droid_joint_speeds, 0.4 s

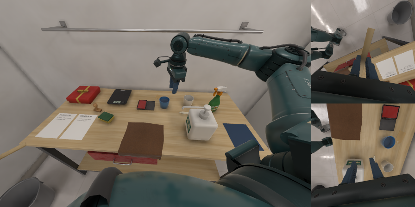R joints 102 54 -94 98 94 -93 -36, 486 -280 1059, 7 -2 -100, 98 -18 7, 36. L joints 93 78 -82 116 96 -100 -27, 375 365 1049, -1 0 -100, 90 43 -1, 15. Torso joints 423. Base. Head -22 42. Camera 107 -31 1357, 69 -28 -67, -37 -93 0

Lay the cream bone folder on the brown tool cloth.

[-0.04, 0.06, -0.01, -0.53, -0.02, -0.08, -0.34, 0.67, 0.00, 0.00, 0.00, 0.00, 0.00, 0.00, 0.00, 0.91, 0.000, 0.000, 0.000, 0.000, 0.00, 0.00]
